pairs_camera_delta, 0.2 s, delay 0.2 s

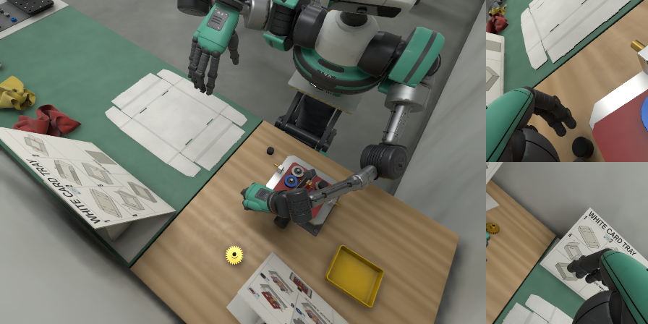R -50 -207 581, -3 49 87, -54 73 -42, 96, tips 15 -12 123, 21 106 124, 4 106 125, -13 107 122, -28 104 102. L 47 127 761, -2 49 87, 80 53 -27, 36, tips 15 -21 124, 24 -72 126, 6 -72 125, -10 -40 62, -21 -40 55. Base. Camera 766, 3 -49 -87

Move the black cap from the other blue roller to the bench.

R: position x=+0 y=+0 z=+0 | L: position x=+23 y=-45 z=-80 rotation rx=+0.1 ry=-0.5 rz=-0.8 thumb thumb_x=+0 thumb_y=+0 thumb_z=+0 index index_x=-1 index_y=+1 index_z=+0 middle middle_x=+0 middle_y=+0 middle_z=+0 ring ring_x=+0 ring_y=+0 ring_z=+3 little little_x=+0 little_y=+1 little_z=+4 | base forward=+0 left=+0 turn_left=+0.0
